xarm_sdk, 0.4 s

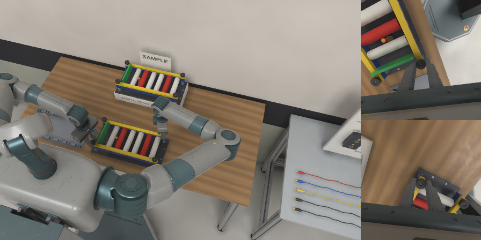R 533 -177 894, 0 0 -100, -94 -33 0, 27. L 386 151 894, 0 0 -100, -97 24 0, 26. Base. Camera -145 -449 2235, 50 14 -86, 28 -96 1
right.set_servo_cartesian([532.6, -177.3, 893.8, 180.0, 0.2, -70.7])
right.set_gripper_position(179)
left.set_servo_cartesian([385.9, 150.5, 894.4, -180.0, 0.0, -104.1])
left.set_gripper_position(176)
base.move(0.0, 0.0, 0.0)

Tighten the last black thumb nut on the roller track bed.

right.set_servo_cartesian([533.1, -177.9, 893.8, 179.7, -0.3, -128.6])
right.set_gripper_position(3)
left.set_servo_cartesian([386.2, 151.1, 894.5, -180.1, 0.0, -69.8])
left.set_gripper_position(275)
base.move(0.1, -0.1, 0.0)
